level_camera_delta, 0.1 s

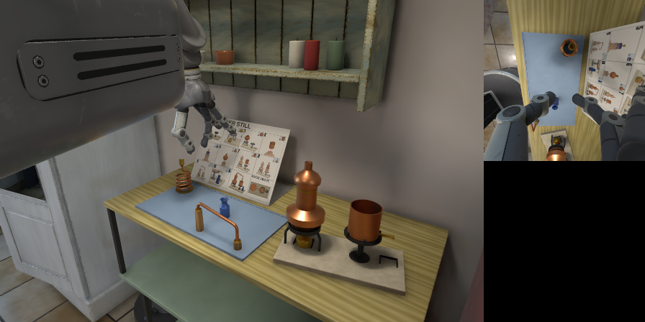R -131 291 858, 3 100 3, 62 -4 78, 29, tips 0 -28 176, 30 124 158, 0 25 178, -30 118 163. Base. Camera 484, -1 38 93, 100 2 0

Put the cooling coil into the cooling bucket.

R464522540502498500501t500500499i500501500m500500500r500506494 B500500500
